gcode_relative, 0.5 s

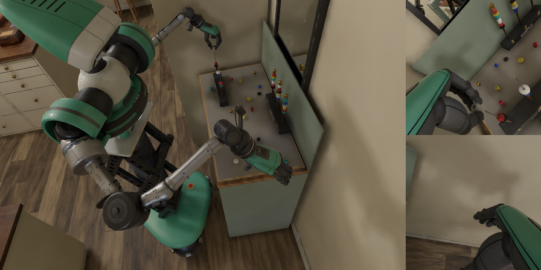R 578 -173 1158, 0 0 -100, 100 0 0, 96, tips 15 -12 123, 21 106 124, 4 106 125, -13 107 122, -28 104 102. L 240 607 1056, 2 1 -100, -100 -8 -2, 7, tips 15 -33 124, 24 -56 125, 6 -53 125, -10 -42 56, -22 -41 51. Base. Camera 580 -575 1865, -25 57 -78, 96 23 -14

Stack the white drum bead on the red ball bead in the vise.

T2 G91 G1 X0.4 Y0.6 Z-16.0 A0.2 B-1.1 C0.0 S0.0
